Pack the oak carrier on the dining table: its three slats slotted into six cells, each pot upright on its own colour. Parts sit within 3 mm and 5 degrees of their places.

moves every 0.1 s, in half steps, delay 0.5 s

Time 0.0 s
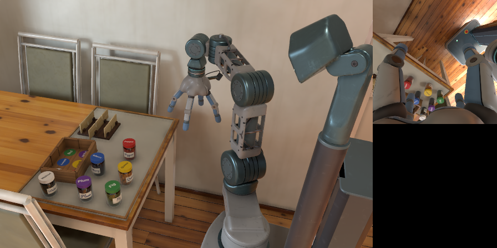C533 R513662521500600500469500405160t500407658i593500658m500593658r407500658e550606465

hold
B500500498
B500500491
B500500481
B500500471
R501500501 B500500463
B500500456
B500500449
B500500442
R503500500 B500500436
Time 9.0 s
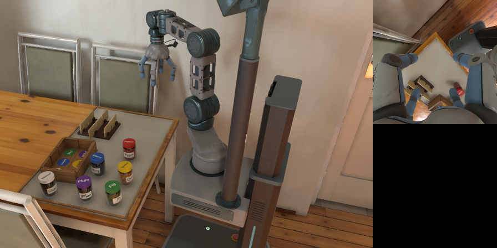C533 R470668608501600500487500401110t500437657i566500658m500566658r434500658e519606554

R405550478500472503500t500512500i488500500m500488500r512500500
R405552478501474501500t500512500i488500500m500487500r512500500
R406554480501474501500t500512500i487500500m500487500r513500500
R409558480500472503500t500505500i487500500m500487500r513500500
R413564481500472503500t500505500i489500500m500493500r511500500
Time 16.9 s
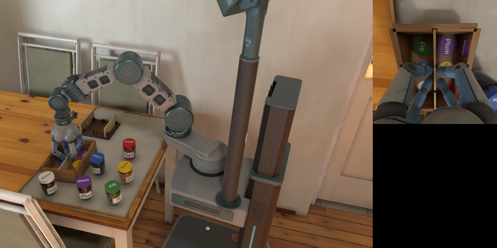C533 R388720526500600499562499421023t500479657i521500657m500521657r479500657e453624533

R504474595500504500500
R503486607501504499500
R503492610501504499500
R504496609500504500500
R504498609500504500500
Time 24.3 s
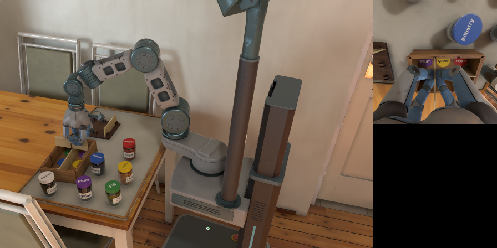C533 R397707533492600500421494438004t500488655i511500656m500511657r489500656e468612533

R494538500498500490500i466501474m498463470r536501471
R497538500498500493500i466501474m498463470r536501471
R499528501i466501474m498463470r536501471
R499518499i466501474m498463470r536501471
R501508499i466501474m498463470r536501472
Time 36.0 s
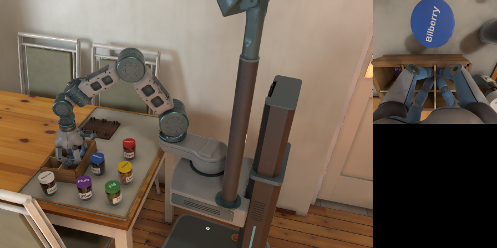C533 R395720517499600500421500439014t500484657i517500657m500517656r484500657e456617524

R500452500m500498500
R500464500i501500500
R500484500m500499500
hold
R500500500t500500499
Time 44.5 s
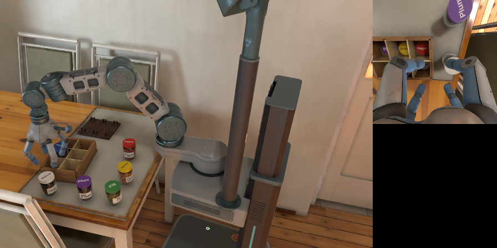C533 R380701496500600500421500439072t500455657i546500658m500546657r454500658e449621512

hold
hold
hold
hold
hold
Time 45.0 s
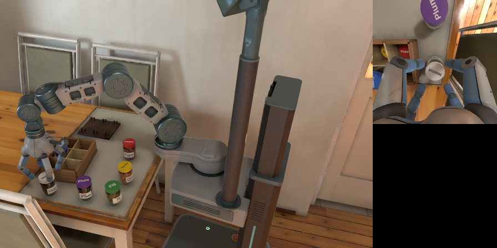C533 R381705484500600500421500439072t500455657i546500658m500546657r454500658e447623505

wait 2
R500522503t500511501i487500500m500489501r513500500e496508507
R500542503t500512501
R500538503t500512500i487500500m500488501r513500500
R500520500t500505498i494500498m500494498r507500498
Rt500512495i481500493m500482493r518500493
R500508500t500521490i468500484m500468484r532500484
Rt500526487i460500477m500460478r540500477
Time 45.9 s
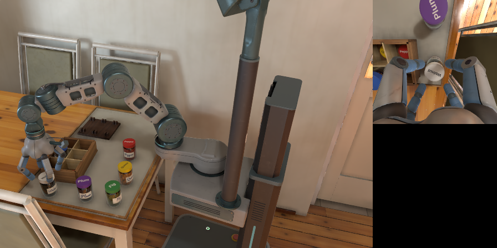C533 R381707484500600500421500439067t500457658i543500658m500544657r456500658e447623505

hold
R500502500
R501488499
R501470501
R499444510
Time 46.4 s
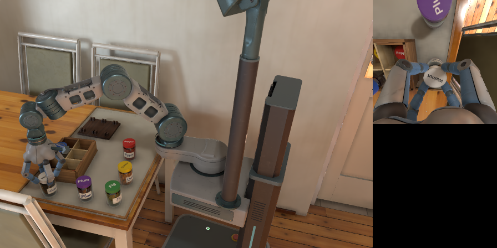C533 R380712484500600500421500439048t500468657i534500657m500534657r467500657e446625505

R499428524
R497422541
R494424555
R495434569
R493448577
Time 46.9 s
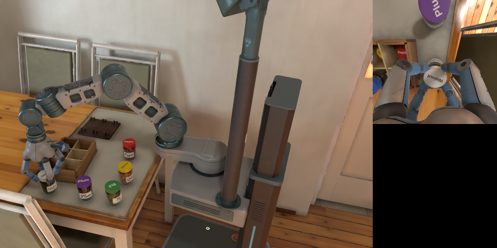C533 R381708485500600500421500439047t500468656i533500657m500534657r467500657e447624506

R495466572
R494482561
R495496543
R498504526
R499504513
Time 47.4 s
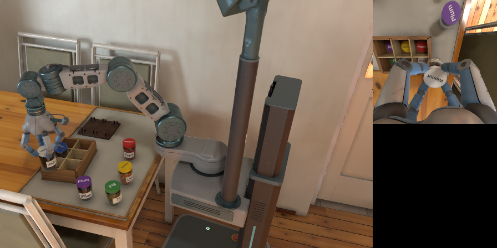C533 R379689498500600500421500439047t500468656i533500657m500534657r467500657e450620512

R500500503
hold
hold
hold
R500520503
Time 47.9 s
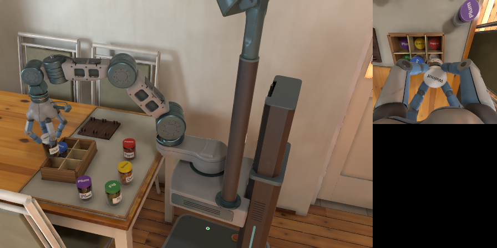C533 R378687511500600500421500439047t500468656i533500657m500534657r467500657e450620518

R500544503
R500566500
R501576499
R500570500
R500556503
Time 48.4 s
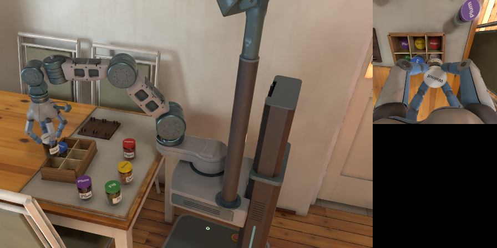C533 R378687511500600500421500439047t500468656i533500657m500534657r467500657e450620518

R500536500
R501520499t500524489m500461478
R501508499
R501502501
hold
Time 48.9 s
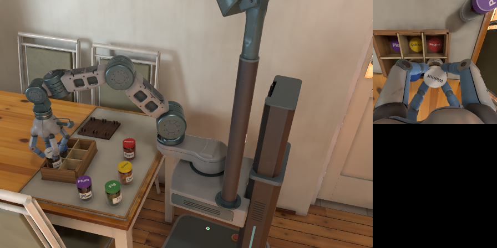C533 R378706511500600500421500439047t500468656i533500657m500534657r467500657e448622519

hold
hold
R500500500t500513495i478500491m500479491r521500491
Rt500499500i500500499m500499500r501500500
Rt500498500i502500500m500502500r498500500
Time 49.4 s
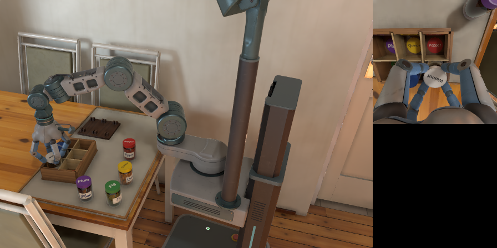C533 R378710511500600500421500439047t500468656i533500657m500534657r467500657e447624519

Rt500496500i504500500m500504500r496500500
Rt500490500i510500500m500510500r489500500
Rt500489500i510500500m500510500r489500500
Rt500493501i507500500m500506500r492500500
Rr497500500
R500490500
R500474500
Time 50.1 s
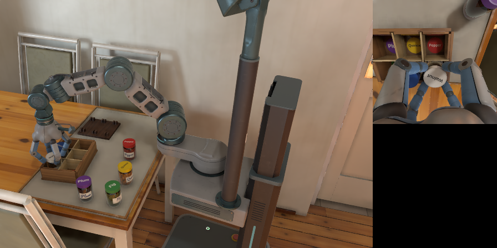C533 R378710511500600500421500439055t500464657i537500657m500538657r464500657e447624519

R511462491
R531456474
R551462455
R568476443
R576490437
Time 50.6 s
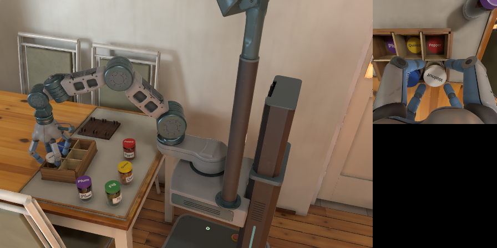C533 R378709511500600500421500439071t500455658i546500657m500545657r454500657e447623519

R579498434
R579504434
R576508435
R569512442
R560516452e527492495
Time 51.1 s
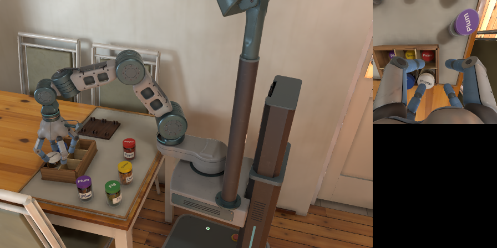C533 R390700501499600500421500439071t500455658i546500657m500545657r454500657e457616517

R546518464e516496498
R528520477
R514516488
hold
hold
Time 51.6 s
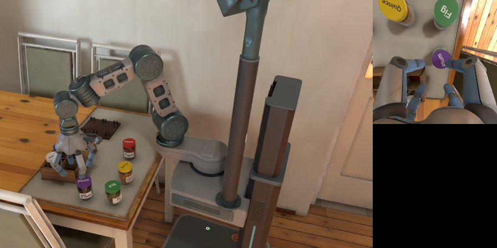C533 R410702484499600500421500439071t500455658i546500657m500545657r454500657e470610512

hold
R500500500
R500512500t500512500i489500500m500489500r512500500
R499532501m500488500
R499540501t500512500i488500500m500488500r512500500
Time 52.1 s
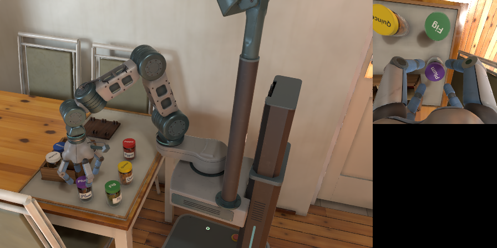C533 R416706480500600500421500439071t500455658i546500657m500545657r454500657e472609512

R499528501i495500500m500495500r505500500
R500514500t500501500i500500501m500499500r501500500
Rt500511496i485500495m500483494r516500494
Rt500521490i469500485m500468485r531500485
Rt500528485i460500477m500458476r540500477
Rt500527486
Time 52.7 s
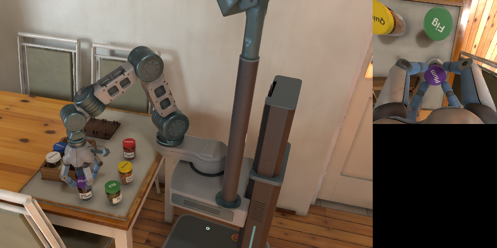C533 R415711480500600500421500439051t500466658i536500657m500536658r465500658e470610511

R500492500
R499478501
R496456513
R494440527
R487432546
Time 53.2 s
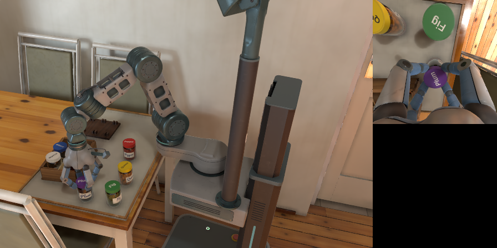C533 R415713480500600500421500439047t500468657i533500657m500534657r467500657e469610510

R482436566
R478444578
R477454585
R477462588
R477468591
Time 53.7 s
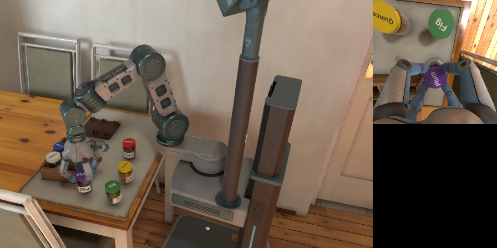C533 R415705482500600500421500439047t500468656i533500657m500534657r467500657e473609513

R475474593
R474480594
R474484594
R475488593
R478494584
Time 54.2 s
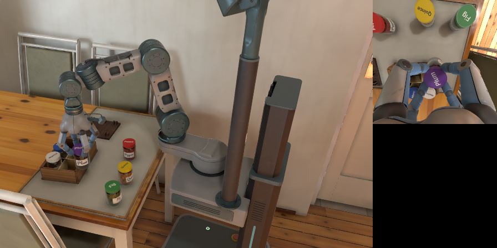C533 R409691503500600500421500439047t500468656i533500657m500534657r467500657e476608523

R482500571
R486504553
R489508534
R495508520
R497504506
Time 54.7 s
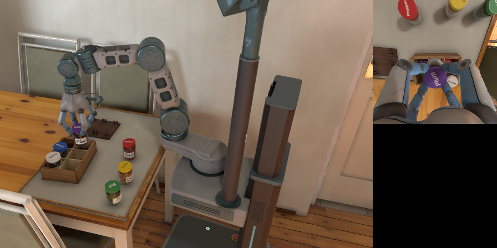C533 R402686529500600500421500439047t500468656i533500657m500534657r467500657e473609531

R500500500
hold
Rt500526488i461501477r539501478
R501508499
R500530497
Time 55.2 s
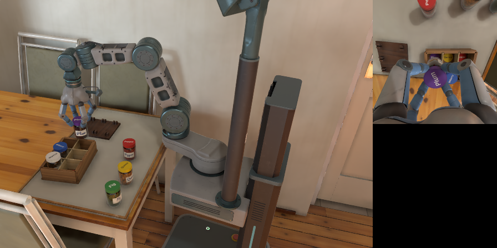C533 R399687542500600500421500439047t500468656i533500657m500534657r467500657e470611536

R499554499
R500572500i461501477r539501478
R501574501i461501477r539501478
R501564501i461501477r539501478
R500546500i461501477r539501478
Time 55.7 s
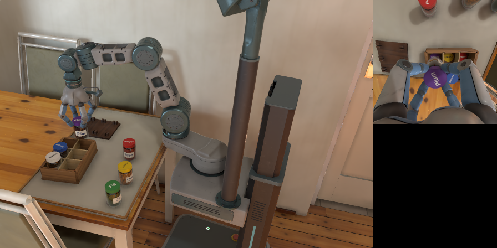C533 R398688542500600500421500439047t500468657i533500657m500534657r467500657e470611536

R501528499t500525488i461501477r539501478
R500512500i461501477m500459476r539501478
R500506500i461501477r539501478
Ri461502477r539502478
Ri461502477r539502478
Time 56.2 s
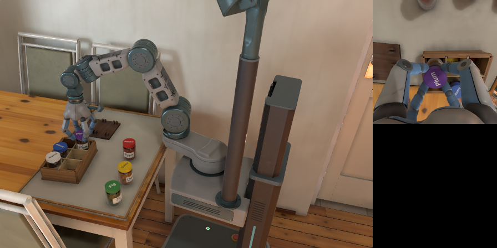C533 R398706542500600500421500439047t500468657i533500657m500534657r467500657e465614537

Ri461502477r539502478
Ri461502477r539502478
Ri461502477r539502478
R501500501t500513495i479501491m500477491r521501491
Rt500499500i500500499m500499500r501500500
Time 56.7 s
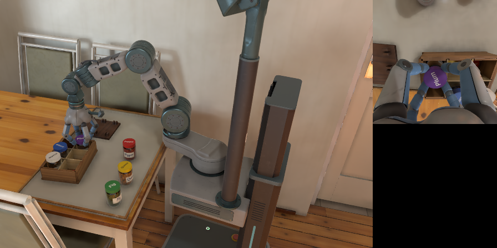C533 R398711541500600500421500439047t500468656i533500657m500534657r467500657e463615537

Rt500498500i502500500m500502500r498500500
Rt500497500i504500500m500504500r496500500
Rt500490500i510500500m500510500r490500500
Rt500488500i511500500m500511500r489500500
Rt500491500i507500500m500507500r492500500
Rt500497500m500502500r497500500
R500490500
R500474500
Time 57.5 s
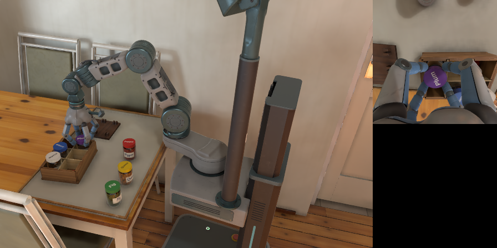C533 R398711542500600500421500439054t500464657i537500657m500538657r464500657e464615537

R514460500
R540456499
R568462498
R589476499
R600488499
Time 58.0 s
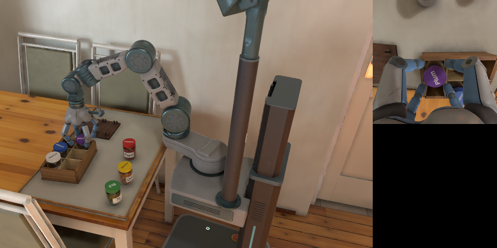C533 R398709542500600500421500439073t500454657i546500657m500546658r455500657e464614537

R603498499
R603504499
R602508498e592494513
R592512499e582500515
R579516501
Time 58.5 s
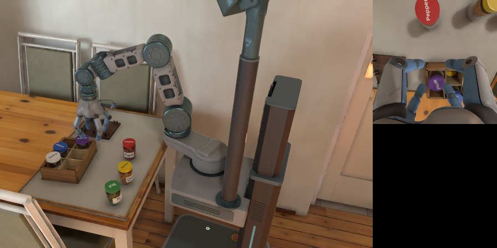C533 R414700541499600500421500439072t500454657i546500657m500546658r455500657e479608537

R559518499
R537518499
R518516501
hold
hold
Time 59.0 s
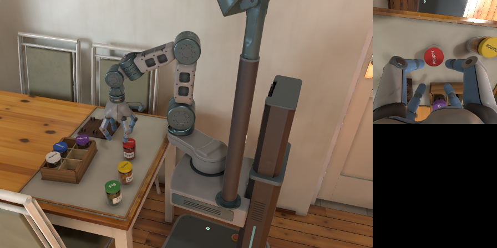C533 R440702541499600500421499439072t500454657i546500657m500546658r455500657e504606540

hold
R500522497t500511500i489500500m500488500r511500500e486496512
R500542497r512500500e474496516
R500536500t500511500i489500500m500487500r512500500e476498510
R500520500t500502500i496500499m500495499r504500499e486498506
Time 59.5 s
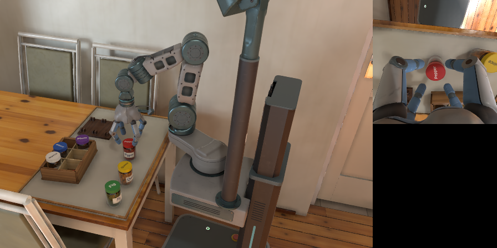C533 R448706541500600500421500439072t500454657i546500657m500546658r455500657e511606541

Rt500509496i484500494m500483493r516500494
Rt500520491i470500485m500469484r530500485
Rt500525488i462500479m500461478r538500479
Ri463500480
R499498499
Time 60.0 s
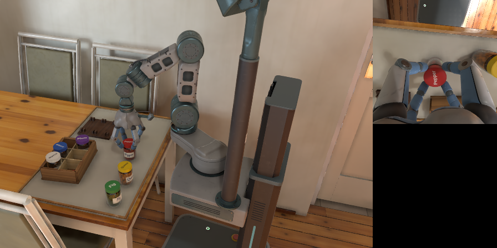C533 R447712540500600500421500439051t500465657i536500657m500535658r465500658e507606543

R497482497
R491464495e516500510
R476444485
R457432476
R435434461
